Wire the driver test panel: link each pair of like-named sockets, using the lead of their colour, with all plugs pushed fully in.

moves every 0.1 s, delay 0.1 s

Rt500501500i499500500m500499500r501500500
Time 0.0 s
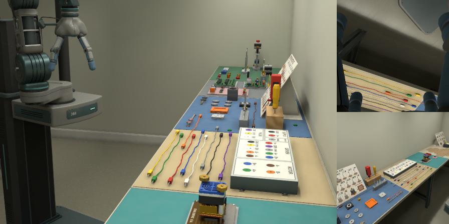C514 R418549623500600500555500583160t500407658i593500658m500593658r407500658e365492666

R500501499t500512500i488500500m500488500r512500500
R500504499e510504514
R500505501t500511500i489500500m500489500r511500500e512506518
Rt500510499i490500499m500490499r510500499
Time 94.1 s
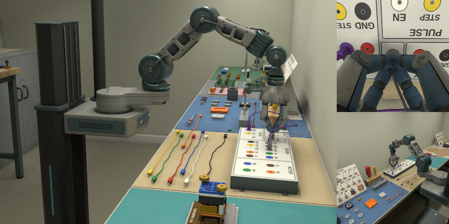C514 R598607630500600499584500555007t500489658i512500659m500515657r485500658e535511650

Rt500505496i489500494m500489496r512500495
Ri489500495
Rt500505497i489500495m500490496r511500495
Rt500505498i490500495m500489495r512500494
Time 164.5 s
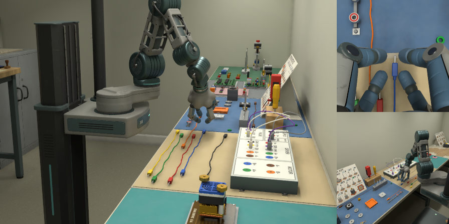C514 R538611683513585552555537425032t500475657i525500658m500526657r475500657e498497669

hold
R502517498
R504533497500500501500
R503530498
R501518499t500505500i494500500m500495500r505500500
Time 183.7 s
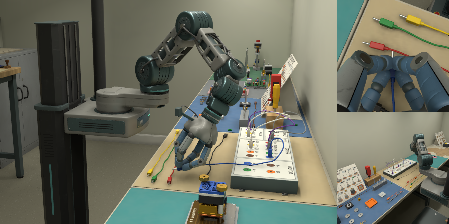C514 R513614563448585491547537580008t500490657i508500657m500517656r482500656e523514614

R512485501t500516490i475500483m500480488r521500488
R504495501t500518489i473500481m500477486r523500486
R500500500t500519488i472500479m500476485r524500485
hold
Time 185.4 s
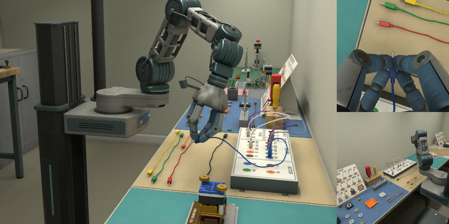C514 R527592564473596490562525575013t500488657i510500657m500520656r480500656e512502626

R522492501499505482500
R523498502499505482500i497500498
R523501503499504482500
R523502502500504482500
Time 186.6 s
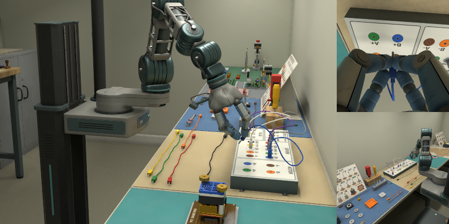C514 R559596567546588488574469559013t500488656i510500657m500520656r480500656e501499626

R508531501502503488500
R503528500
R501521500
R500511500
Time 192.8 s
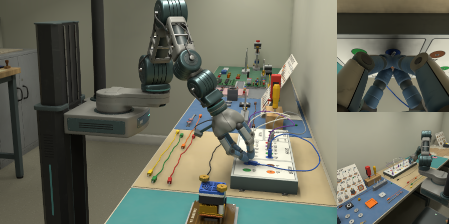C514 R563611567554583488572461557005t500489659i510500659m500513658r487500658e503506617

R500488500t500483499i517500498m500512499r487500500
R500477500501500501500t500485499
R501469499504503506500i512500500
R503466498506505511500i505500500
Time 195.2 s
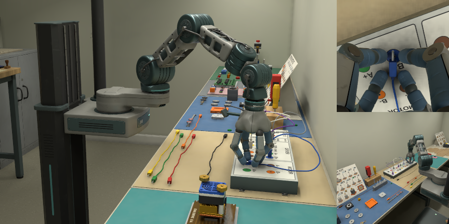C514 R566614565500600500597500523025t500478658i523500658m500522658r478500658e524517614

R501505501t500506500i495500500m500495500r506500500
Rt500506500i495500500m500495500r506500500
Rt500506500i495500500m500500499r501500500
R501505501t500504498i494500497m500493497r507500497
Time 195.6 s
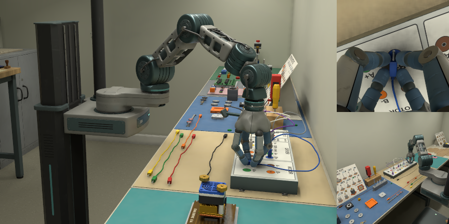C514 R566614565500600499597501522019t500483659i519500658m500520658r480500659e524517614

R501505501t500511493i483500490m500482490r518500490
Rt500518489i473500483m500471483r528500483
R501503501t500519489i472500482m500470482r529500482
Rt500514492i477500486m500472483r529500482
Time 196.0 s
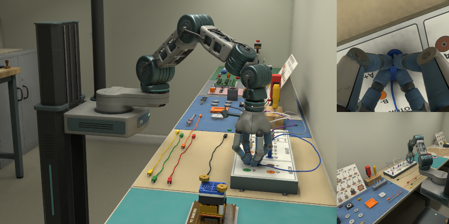C514 R566614565500600500597500523010t500489655i511500654m500518657r483500657e524518614

R500502501500500500500i481500489
Ri482501489
Ri482501489m499472483r529501482
Ri482501488m499472482r529501481
R500498501i482501488m499471482r529501481
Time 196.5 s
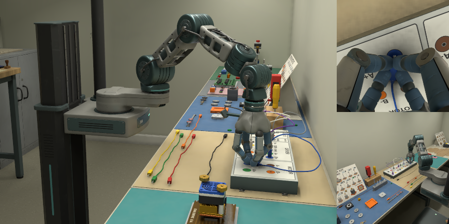C514 R566614565500600499597500523010t500489655i511500654m500518657r483500657e524517614

R500493501i482502488m499471482r529502481
R501482501t500509495i485502491m498473483r526502484
R500475500t500506497i490502495m498477487r521502488
R500481500i491503495m498477487r521502488
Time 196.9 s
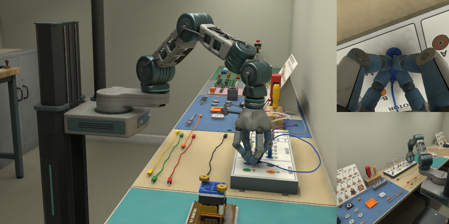C514 R567609565500600499597500523010t500489655i511500654m500518657r483500657e523515616

Ri490503495m498477487r521503488
Ri490503494m497476486r522503487
Ri490503494m497476486r522503487
Rt499506497i490503495m497476486r522503487
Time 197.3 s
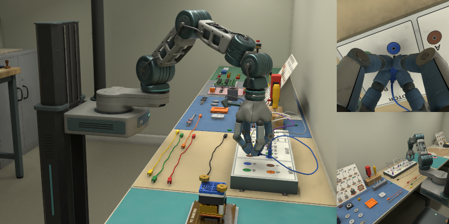C514 R566606565500600500597500523011t500489655i512500654m500518657r483500657e522514616

Rt499506497i490503495m497476486r522503487
R494500502t499506497i491504495m497475486r522503487
R483500506500498500500t499506497i491504495m497475485r522504487
R471499512500497500500t499506497i491504495m497475485r523504486
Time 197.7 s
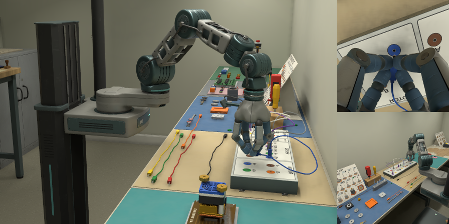C514 R563606566500600500597500524011t500488655i512500655m500518657r483500657e521512617

R459500517500496500500t499506497i491504495m497475485r523504486
R452502520500496500500t499506496i490504494m497473483r524504485
R449505520501496500500t499506496i490504494m497473483r524504485
R450511520501496501500t499508496i487504493m497470481r527504483
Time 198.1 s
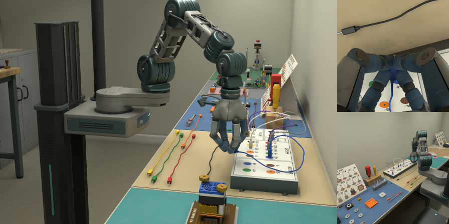C514 R544607574501600500596499529011t500488655i512500654m500518657r483500657e510503625

R452518520501496501500t499510495i485504491m497468478r530504480
R457523518500496501500t499510495i484504491m497467478r531504479
R465526514500497500500t499510495i484505491m496469479r531504479
R475527510500498500500t499510495i485505491m496469480r530504480
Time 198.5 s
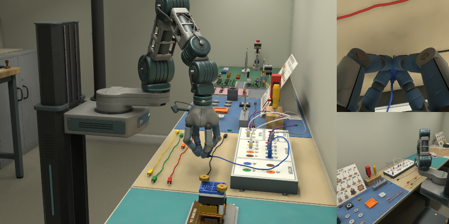C514 R526617582501600500594499535010t500489655i511500654m500518657r484500656e504500627

R488525505t499509495i485505491m496469480r529504480
R497519502500499501500t499505497i492503495m498482490r517503490
R500509500t500500499i499500499m500498499r502500499
Rt500498500i502500500m500502500r498500500
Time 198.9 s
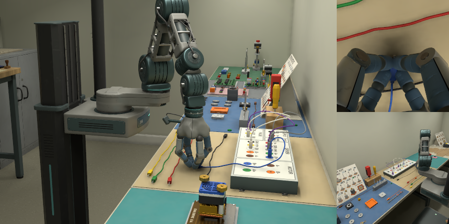C514 R522625583500600500593500536012t500488655i512500654m500519657r483500657e504502623

R500500500t500496500i504500500m500504500r496500500
Rt500491501i509500501m500507500r493500500
Rt500490502i511500502m500507500r492500500
Rt500491502r494500500
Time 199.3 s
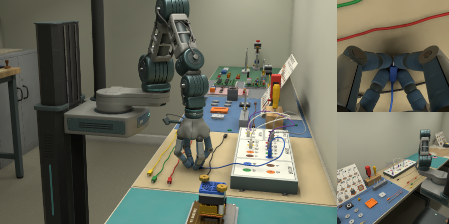C514 R522625583500600500593500536026t500480656i519500655m500525657r476500657e505502623

Ri506500502m500501500r498500500
Rt500497501m500498500
R500501500
hold
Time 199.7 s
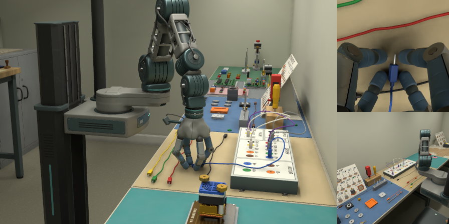C514 R522625583500600500593500536031t500475657i525500657m500526657r474500657e505502623

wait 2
Rt500499500
R500496500
R500487500
R500479500
R500473500
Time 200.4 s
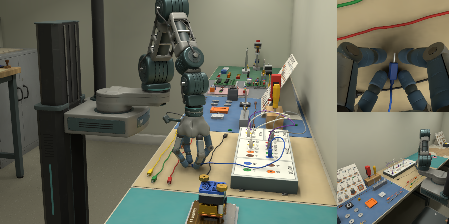C514 R522621583500600500593500536032t500474657i525500657m500525657r474500657e503500627

R500476500
R500487500
hold
R500500499
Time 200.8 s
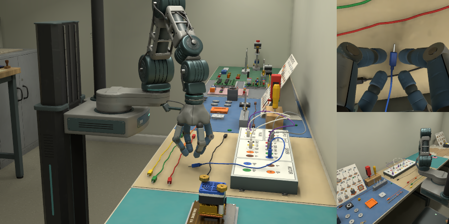C514 R522613583500600500593500536032t500474657i525500657m500525657r474500657e501498631

hold
R501501500500502502500
R503503501498505508500
R505505502497507512500
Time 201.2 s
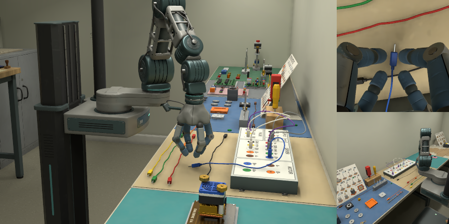C514 R522614583497600500594503534032t500474657i525500657m500525657r474500657e504499630

R505505502496508513500
R505505501496509513500
R505505501497509514500
R504508501497507511500
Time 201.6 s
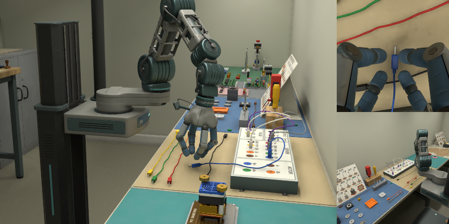C514 R524616583478597496595522521032t500474657i525500657m500525657r474500657e513503630

R500514501e514514496
R497516500
R498512500
R499507500
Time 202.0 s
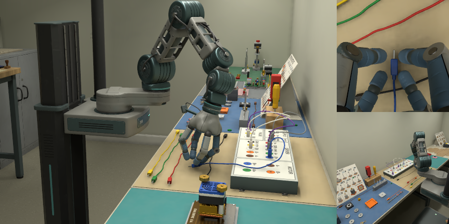C514 R524621584471596495594530517032t500474657i525500657m500525657r474500657e517507628

R500503500
R500501500500500501500
hold
R500500500500500500500t500504500i496500500m500496500r504500500
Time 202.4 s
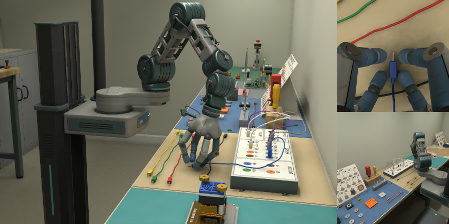C514 R524623584470595495594530517032t500474657i525500657m500525657r474500657e518508628

hold
Rt500504500i496500500m500496500
Rt500505500i496500500m500496500r504500500
Ri496500500m500496500
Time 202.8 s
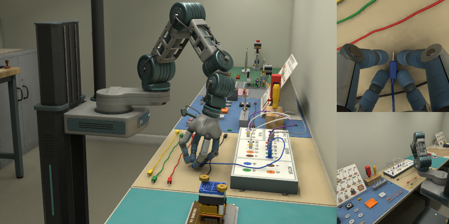C514 R524622584470595495594530517024t500478657i521500657m500522657r478500657e518508628

Rt500505500i496500500m500495500r504500500
Rt500505500i496500500m500501500r499500500
Rt500505500i496500500m500501500
Rt500505500i496500500
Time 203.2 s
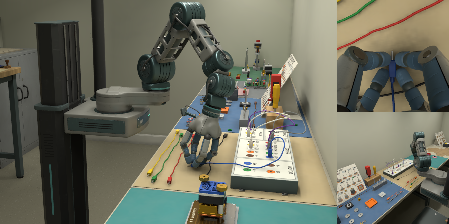C514 R524622584470595495594530517017t500484657i517500657m500520658r479500658e518508628

Rt500505500i495500500
Rt500505500i495500500
Rt500505500i495500500
Rt500505500i495500500
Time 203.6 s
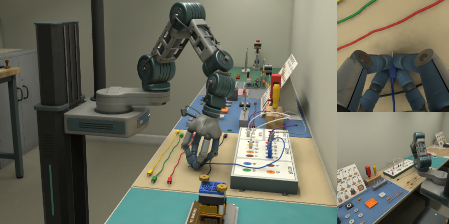C514 R524622584470595495594530517012t500489658i513500658m500521658r478500657e518508628

Ri494500499
Rt500504498i494500497m500495498r504500499
Rt500510493i485500491m500486493r513500494
Rt500511493i484500490m500485493r514500494
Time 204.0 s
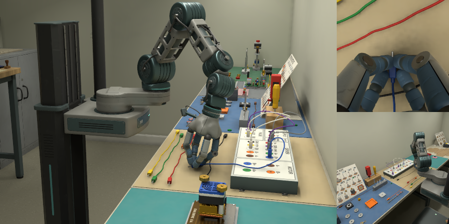C514 R524622584470595495594530517010t500491659i511500659m500520657r479500657e518508628

Rt500512493i482500489m500484492r515500493
Rt500514492i480500487m500482490r517500491
Rt500515491i479500486m500481489r518500490
Rm500481490
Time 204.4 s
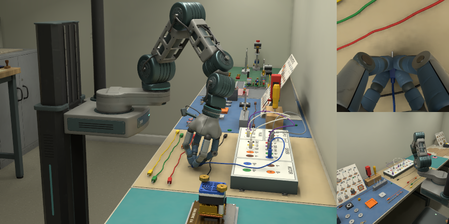C514 R524622584470595495594530517007t500492658i510500657m500517656r481500656e518508628

Ri479500487
Rr517500491
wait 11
R500499500501499499500
R499495499502499497500
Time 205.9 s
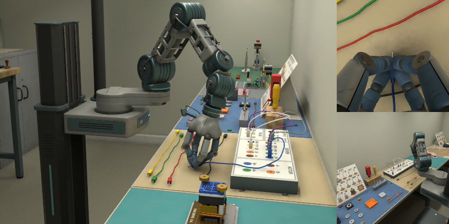C514 R524622584470595495594530517006t500492657i510500657m500517656r481500656e517508628

R498489499504498495500
R498482498506496492500
R498478498507496491500
R497476498508496490500t500516490i476500485m500479488r520500489
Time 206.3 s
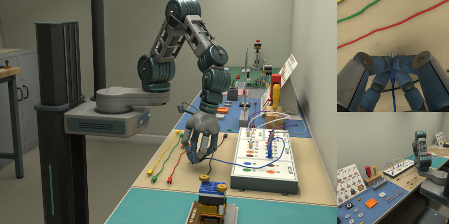C514 R524617583479598501595520523006t500492657i510500657m500517656r482500656e510503628

R498481499506496492500t500518488i474500482m500476485r522500487
R499490499503498496500t500520487i471500480m500473483r525500485
Rt500518488i474500482m500476485r522500487
Rt500514491i480500487m500482490r516500491
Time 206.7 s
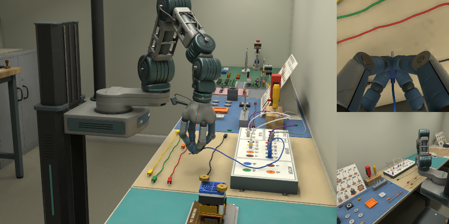C514 R523610583488599506596510528006t500492657i509500657m500517656r482500656e506500629

hold
R501495499500500499500
R503485498500499497500t500515492
R509475496499498494500
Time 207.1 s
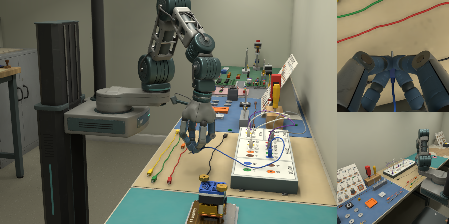C514 R524609583489599507596509528006t500492657i510500657m500517656r482500656e505499630

R519469492497496489500
R527469489496494485500
R529473488496493484500t500516490i477500485m500479488r520500490
R529481488496493484500t500518488i474500482m500476485r522500487
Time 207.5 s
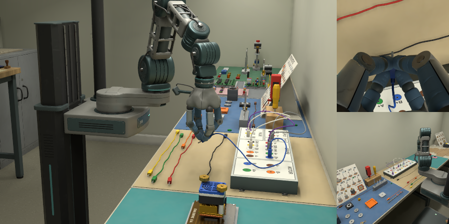C514 R533596579506600502594494534006t500492657i510500657m500517656r482500656e500496634

R530489488495494484500t500520487i471500480m500473483r525500485
R530496488494494484500
R530501488494494484500i472500480
R530507487494494484500
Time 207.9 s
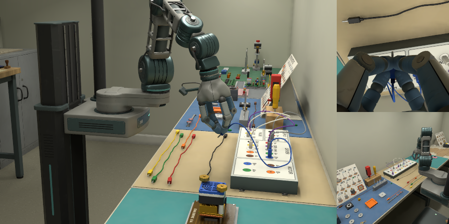C514 R546592574528596496587477544006t500492657i509500657m500517656r482500656e499496632

R531515487493494483500
R528523489493495484500
R520529492494496487500
R512530495495497491500
